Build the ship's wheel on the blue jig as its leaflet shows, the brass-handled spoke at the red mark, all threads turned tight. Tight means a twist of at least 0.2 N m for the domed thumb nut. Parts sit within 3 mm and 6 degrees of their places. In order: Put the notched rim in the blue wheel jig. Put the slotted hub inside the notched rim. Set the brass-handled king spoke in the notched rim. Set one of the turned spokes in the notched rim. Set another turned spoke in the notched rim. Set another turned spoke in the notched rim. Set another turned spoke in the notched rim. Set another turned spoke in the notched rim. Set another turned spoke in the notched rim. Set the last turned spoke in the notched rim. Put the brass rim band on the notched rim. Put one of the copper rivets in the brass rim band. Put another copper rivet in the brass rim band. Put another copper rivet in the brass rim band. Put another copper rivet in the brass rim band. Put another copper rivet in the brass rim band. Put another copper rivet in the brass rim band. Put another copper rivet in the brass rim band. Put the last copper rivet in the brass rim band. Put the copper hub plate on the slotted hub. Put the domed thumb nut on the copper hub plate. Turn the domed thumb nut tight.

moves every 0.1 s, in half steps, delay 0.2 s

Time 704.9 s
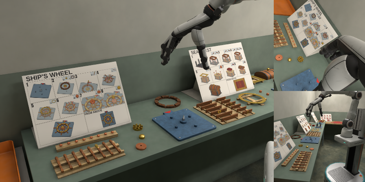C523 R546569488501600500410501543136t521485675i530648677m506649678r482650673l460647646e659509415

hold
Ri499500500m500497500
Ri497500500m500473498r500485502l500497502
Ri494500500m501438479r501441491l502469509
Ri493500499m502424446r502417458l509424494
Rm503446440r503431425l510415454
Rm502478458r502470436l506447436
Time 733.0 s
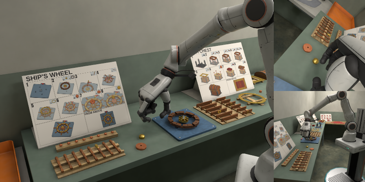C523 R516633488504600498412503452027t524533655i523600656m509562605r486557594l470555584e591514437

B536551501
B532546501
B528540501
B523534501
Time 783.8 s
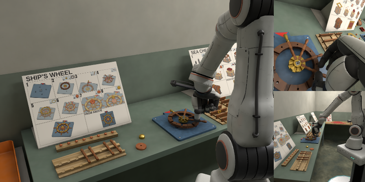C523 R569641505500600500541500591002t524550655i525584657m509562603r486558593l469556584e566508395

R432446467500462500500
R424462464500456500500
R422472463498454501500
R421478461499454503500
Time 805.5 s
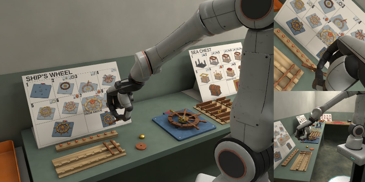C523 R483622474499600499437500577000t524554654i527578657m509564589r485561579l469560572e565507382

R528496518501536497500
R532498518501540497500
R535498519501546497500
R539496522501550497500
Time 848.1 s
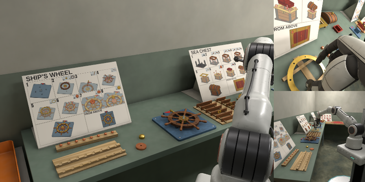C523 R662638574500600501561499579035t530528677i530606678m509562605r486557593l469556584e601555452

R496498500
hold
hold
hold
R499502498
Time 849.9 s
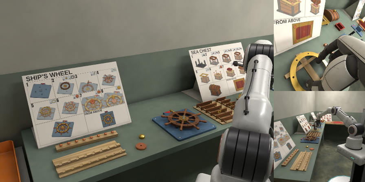C523 R662644573500600501561499579035t530528677i530606678m509562605r486557593l469556584e601556452

hold
hold
hold
hold
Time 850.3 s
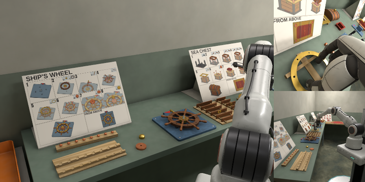C523 R662645574500600501561499579035t530528677i530606678m509562605r486557593l469556584e601556452

Rt499499501
hold
Rt500499501
Rt502499501
Rt506485500i500509500
Rt505476498
Rt505478498
Rt503483498i500511500
Rt500484498
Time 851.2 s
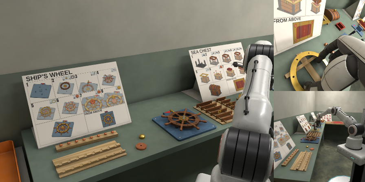C523 R662645574500600501561499579044t535519677i530607678m509562605r486557593l469556584e601556452

Rt499483499
Rt502481500i500514501
R498500496498500501500t502479500i500514501
Ri500514501
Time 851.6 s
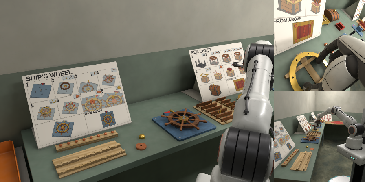C523 R662645574501600502561498579045t535517676i529606677m509562605r486557593l469556584e601556452

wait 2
R497492497
R496482495
R485466491500504500500
R469454481500512500500
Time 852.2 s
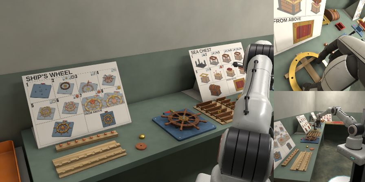C523 R662645574501600501561499579046t536516677i529604677m509562605r486557593l469556584e601556452

R440452464500524500500
R412456448500532500500
R394464436497540499500
R385472431497544499500
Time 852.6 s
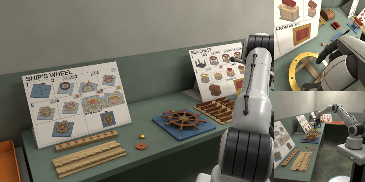C523 R655637569500600502569499572047t536515677i529604677m509562605r486557593l469556584e596546448

R383480430496544500500
R384484428496546502500
R382488429496546502500
R379490428496546502500
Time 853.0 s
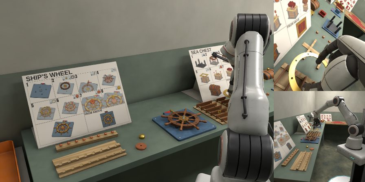C523 R634631556501600503586498551047t536515677i529603677m509562605r486557593l469556584e581529438

R381494427494546501500
R383496426495546502500
R382500429495546502500
R382502429495546502500
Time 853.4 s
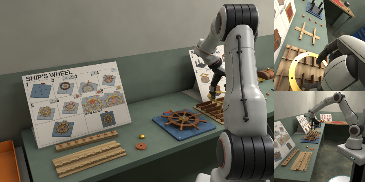C523 R609629541502600503598497517047t536515677i529603677m509562605r486557593l469556584e568523432

R379504428496546502500
R381506427497546503500
R384512428495546504500
R390518432495542504500
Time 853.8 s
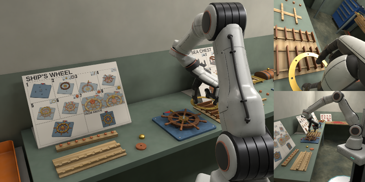C523 R580629523503600502597497478047t536515677i529603677m509562605r486557593l469556584e559522431

R412524446497534503500
R441526463496522502500
R469518479497512503500
hold
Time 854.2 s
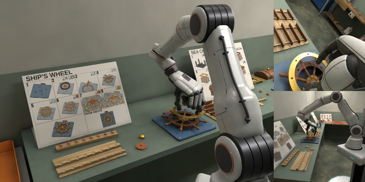C523 R558633509503600501586498449047t536515677i529603677m509562605r486557593l469556584e551524431

hold
hold
hold
hold
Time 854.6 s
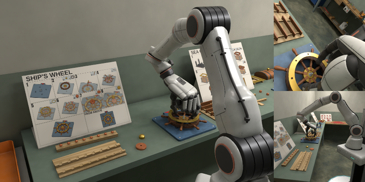C523 R554635506502600500583498445047t536515677i529603677m509562605r486557593l469556584e550525432

R501498497
R503498497
hold
hold
R499498498
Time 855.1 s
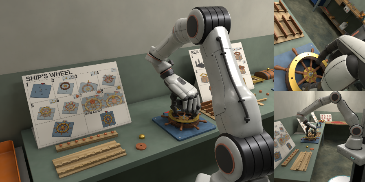C523 R554635506502600499583498445047t536515677i529603677m509562605r486557593l469556584e550525432

R499502498499500498500
R499506498500502496500
R499508498
R499506498
